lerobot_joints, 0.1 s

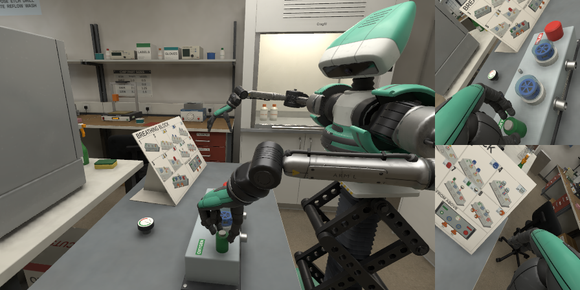R joints 99 74 -87 105 -107 65 -146, 544 -337 193, 0 0 -100, 100 0 0, 96, tips 15 -12 123, 21 106 124, 4 106 125, -13 107 122, -28 104 102. L joints 117 91 -116 104 107 -52 -31, 464 389 118, 1 0 -100, -79 62 -1, 27, tips 15 -25 124, 24 -65 125, 6 -69 125, -10 -43 56, -22 -42 51. Torso joints 272. Base. Camera 433 799 438, 10 -95 -28, -99 -11 1
{"right_j1.pos": 99.3, "right_j2.pos": 74.3, "right_j3.pos": -86.7, "right_j4.pos": 105.1, "right_j5.pos": -107.2, "right_j6.pos": 65.0, "right_j7.pos": -145.6, "right_grip.pos": 100, "right_thumb_x.pos": 15.0, "right_thumb_y.pos": -12.0, "right_thumb_z.pos": 123.1, "right_index_x.pos": 21.1, "right_index_y.pos": 105.6, "right_index_z.pos": 124.2, "right_middle_x.pos": 4.0, "right_middle_y.pos": 106.3, "right_middle_z.pos": 125.3, "right_ring_x.pos": -12.5, "right_ring_y.pos": 106.7, "right_ring_z.pos": 121.6, "right_little_x.pos": -28.1, "right_little_y.pos": 104.4, "right_little_z.pos": 102.2, "left_j1.pos": 116.9, "left_j2.pos": 90.6, "left_j3.pos": -115.9, "left_j4.pos": 104.1, "left_j5.pos": 107.1, "left_j6.pos": -52.2, "left_j7.pos": -31.5, "left_grip.pos": 29, "left_thumb_x.pos": 15.3, "left_thumb_y.pos": -24.6, "left_thumb_z.pos": 124.3, "left_index_x.pos": 24.0, "left_index_y.pos": -65.4, "left_index_z.pos": 125.4, "left_middle_x.pos": 6.0, "left_middle_y.pos": -68.6, "left_middle_z.pos": 125.1, "left_ring_x.pos": -9.9, "left_ring_y.pos": -42.9, "left_ring_z.pos": 56.3, "left_little_x.pos": -21.6, "left_little_y.pos": -41.9, "left_little_z.pos": 51.1, "t1.pos": 271.5, "forward.pos": 0.0, "left.pos": 0.0, "turn_left.pos": 0.0}

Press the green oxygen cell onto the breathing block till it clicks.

{"right_j1.pos": 99.2, "right_j2.pos": 74.3, "right_j3.pos": -86.7, "right_j4.pos": 105.1, "right_j5.pos": -107.2, "right_j6.pos": 65.0, "right_j7.pos": -145.7, "right_grip.pos": 100, "right_thumb_x.pos": 14.9, "right_thumb_y.pos": -12.0, "right_thumb_z.pos": 123.1, "right_index_x.pos": 21.1, "right_index_y.pos": 105.6, "right_index_z.pos": 124.3, "right_middle_x.pos": 3.9, "right_middle_y.pos": 106.3, "right_middle_z.pos": 125.3, "right_ring_x.pos": -12.6, "right_ring_y.pos": 106.7, "right_ring_z.pos": 121.6, "right_little_x.pos": -28.2, "right_little_y.pos": 104.3, "right_little_z.pos": 102.2, "left_j1.pos": 118.2, "left_j2.pos": 90.0, "left_j3.pos": -113.1, "left_j4.pos": 104.7, "left_j5.pos": 104.9, "left_j6.pos": -54.9, "left_j7.pos": -25.1, "left_grip.pos": 37, "left_thumb_x.pos": 15.3, "left_thumb_y.pos": -20.5, "left_thumb_z.pos": 124.3, "left_index_x.pos": 24.0, "left_index_y.pos": -72.3, "left_index_z.pos": 125.4, "left_middle_x.pos": 6.0, "left_middle_y.pos": -74.0, "left_middle_z.pos": 125.1, "left_ring_x.pos": -9.9, "left_ring_y.pos": -40.2, "left_ring_z.pos": 61.0, "left_little_x.pos": -21.2, "left_little_y.pos": -39.3, "left_little_z.pos": 54.8, "t1.pos": 271.5, "forward.pos": -0.1, "left.pos": 0.1, "turn_left.pos": 0.0}
